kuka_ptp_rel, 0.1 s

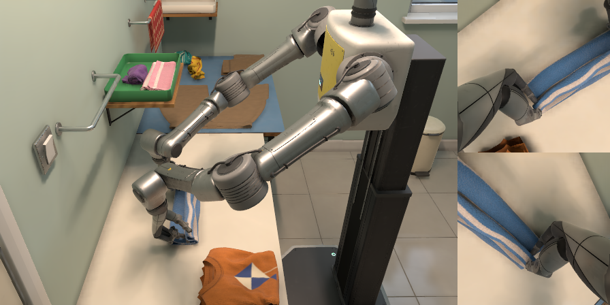R joints 56 8 -64 54 58 -94 43, 590 -46 46, -75 -23 -62, 64 0 -77, 7, tips 16 34 134, 17 67 135, 7 47 80, -11 43 71. L joints 58 40 -82 77 85 -71 51, 574 198 47, -76 -9 -64, -65 0 76, 7, tips 16 -34 134, 17 -67 135, 7 -48 80, -10 -43 71. Torso joints 852. Base. Camera 441 1108 984, -1 -82 -57, -100 2 -1

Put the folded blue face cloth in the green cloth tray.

R: PTP_REL {A1 0.85, A2 -0.74, A3 -0.04, A4 -2.52, A5 0.38, A6 0.67, A7 -1.32}
R: GRIP(13.9)
L: PTP_REL {A1 0.27, A2 -0.59, A3 0.23, A4 -1.55, A5 0.42, A6 -0.29, A7 -1.02}
L: GRIP(14.0)
